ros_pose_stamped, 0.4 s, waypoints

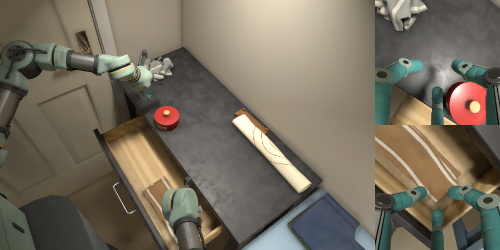R 501 -107 849, 14 16 -98, 28 -95 -11, 36, tips 0 -26 147, 22 13 147, -22 13 147. L 661 363 957, 55 22 -81, 79 -45 41, 47, tips 0 32 147, 27 -16 147, -27 -16 147. Base. Camera 336 -356 1732, 34 50 -80, 84 -55 2
right_pose: {position: {x: 0.5007, y: -0.1066, z: 0.8489}, orientation: {x: -0.985, y: -0.139, z: -0.080, w: 0.069}}
right_gripper: {position: 0.0355}
right_thumb: {thumb_x: 0.0000, thumb_y: -0.0260, thumb_z: 0.1467}
right_index: {index_x: 0.0224, index_y: 0.0127, index_z: 0.1468}
right_middle: {middle_x: -0.0222, middle_y: 0.0127, middle_z: 0.1470}
left_pose: {position: {x: 0.6607, y: 0.3631, z: 0.9566}, orientation: {x: 0.795, y: 0.520, z: 0.305, w: 0.061}}
left_gripper: {position: 0.0469}
left_thumb: {thumb_x: 0.0000, thumb_y: 0.0316, thumb_z: 0.1471}
left_index: {index_x: 0.0271, index_y: -0.0158, index_z: 0.1468}
left_middle: {middle_x: -0.0271, middle_y: -0.0159, middle_z: 0.1469}
base: {forward: 0.0000, left: 0.0000, turn_left: 0.000}

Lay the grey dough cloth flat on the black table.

right_pose: {position: {x: 0.5007, y: -0.1065, z: 0.8486}, orientation: {x: -0.985, y: -0.139, z: -0.080, w: 0.069}}
right_gripper: {position: 0.0354}
right_thumb: {thumb_x: 0.0000, thumb_y: -0.0254, thumb_z: 0.1466}
right_index: {index_x: 0.0222, index_y: 0.0122, index_z: 0.1468}
right_middle: {middle_x: -0.0222, middle_y: 0.0128, middle_z: 0.1469}
left_pose: {position: {x: 0.7232, y: 0.4601, z: 0.9654}, orientation: {x: 0.821, y: 0.425, z: 0.379, w: 0.029}}
left_gripper: {position: 0.0491}
left_thumb: {thumb_x: 0.0000, thumb_y: 0.0322, thumb_z: 0.1471}
left_index: {index_x: 0.0279, index_y: -0.0164, index_z: 0.1468}
left_middle: {middle_x: -0.0279, middle_y: -0.0159, middle_z: 0.1469}
base: {forward: -0.0001, left: 0.0000, turn_left: 0.000}
